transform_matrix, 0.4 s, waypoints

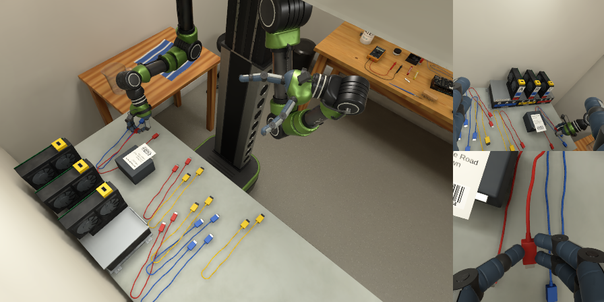R 447 -156 949, 33 -10 -94, 34 -92 22, 10, tips 0 -13 144, 12 15 146, -12 14 146. L 367 352 1433, 81 -50 -29, -40 -85 34, 126, tips 0 75 145, 12 -74 147, -12 -74 147. Base. Camera 805 582 1934, -46 -32 -83, -65 76 7
right matrix: 0.881 0.337 0.332 0.447 0.387 -0.917 -0.098 -0.156 0.271 0.215 -0.938 0.949; gripper: 0.010; thumb: 0.000 -0.013 0.144; index: 0.012 0.015 0.146; middle: -0.012 0.014 0.146
left matrix: 0.421 -0.403 0.813 0.367 0.159 -0.850 -0.503 0.352 0.893 0.341 -0.294 1.433; gripper: 0.126; thumb: 0.000 0.075 0.145; index: 0.012 -0.074 0.147; middle: -0.012 -0.074 0.147
base: 0.000 0.000 0.000

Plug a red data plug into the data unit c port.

right matrix: 0.381 0.579 0.721 0.474 0.877 -0.473 -0.084 -0.193 0.292 0.664 -0.688 0.994; gripper: 0.000; thumb: 0.000 0.016 0.126; index: 0.012 -0.012 0.132; middle: -0.012 -0.014 0.131
left matrix: 0.421 -0.403 0.813 0.368 0.159 -0.850 -0.503 0.352 0.893 0.341 -0.294 1.433
